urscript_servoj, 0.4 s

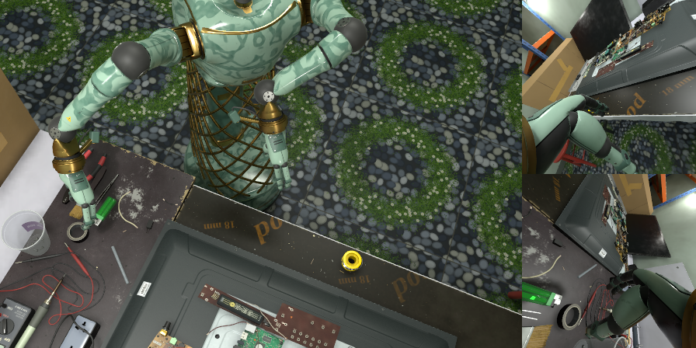R joints 143 23 -65 99 -90 50 36, 329 -505 115, 7 -37 -93, 98 18 0, 63, tips 12 2 105, 18 77 105, 3 78 105. L joints 122 -2 70 98 82 71 -77, 394 -59 120, 0 0 -100, -100 0 0, 81, tips 13 10 103, 18 -89 104, 3 -89 105. Torso joints 555. Camera 880 -353 1244, -39 21 -90, 39 92 5
servoj([2.4939, 0.4034, -1.1356, 1.7362, -1.5697, 0.8803, 0.6219]) # right
rq_move(57) # right
set_thumb([0.012, 0.002, 0.105]) # right
set_index([0.018, 0.077, 0.105]) # right
set_middle([0.003, 0.078, 0.105]) # right
servoj([2.1363, -0.0418, 1.2132, 1.7131, 1.4309, 1.2328, -1.3465]) # left
rq_move(0) # left
set_thumb([0.013, 0.010, 0.103]) # left
set_index([0.018, -0.089, 0.104]) # left
set_middle([0.003, -0.089, 0.105]) # left
set_torso([0.555])

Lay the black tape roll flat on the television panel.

servoj([2.3779, 0.6184, -0.9834, 1.6252, -1.3916, 0.7813, 0.3377]) # right
rq_move(52) # right
set_thumb([0.012, 0.001, 0.105]) # right
set_middle([0.003, 0.077, 0.105]) # right
servoj([2.1372, -0.0391, 1.2131, 1.7160, 1.4313, 1.2331, -1.3465]) # left
